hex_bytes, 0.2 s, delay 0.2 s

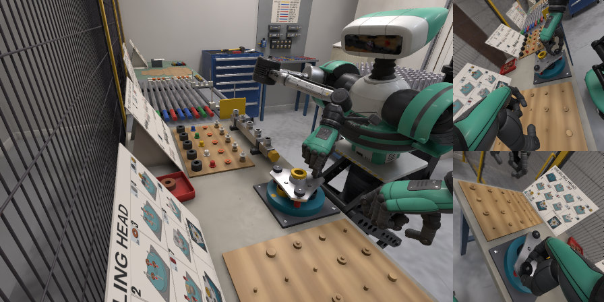R 278 400 598, -1 100 0, -68 -1 -74, 12, tips 11 27 124, 15 63 125, 6 45 63, -10 43 56, -22 42 51. L 305 336 315, 1 100 0, 75 -1 -66, 24, tips 17 -20 107, 17 -74 108, 7 -43 74, -10 -40 66, -21 -39 59. Base. Camera 480, 1 48 88, 100 -1 0

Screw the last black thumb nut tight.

800800800800800800D388027E080080181880E800800800800800800800800800800800800800800800C16800800800800800800800800800800800800800800800800800800
